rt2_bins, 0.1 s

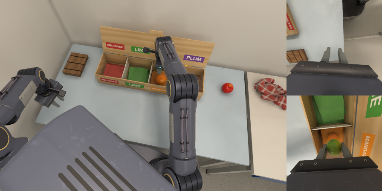R 625 -40 161, 10 1 -100, 100 0 10, 46. L 281 402 242, 0 -1 -100, -98 20 0, 26. Base. Camera 37 -58 1003, 42 8 -90, 19 -98 0

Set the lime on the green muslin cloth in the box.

0 128 137 128 130 127 128 155 128 128 128 128 128 128 195 128 128 128
